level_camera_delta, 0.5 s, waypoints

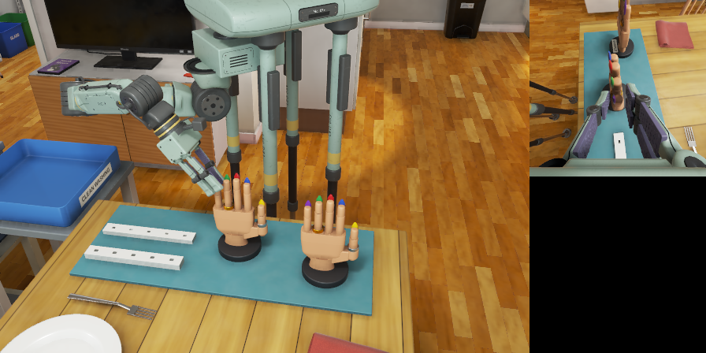R -132 615 907, 58 79 -20, -31 -1 -95, 26. Base. Camera 1622, -2 55 83, 100 3 0

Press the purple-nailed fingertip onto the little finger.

R484452543501500500544 B500500500
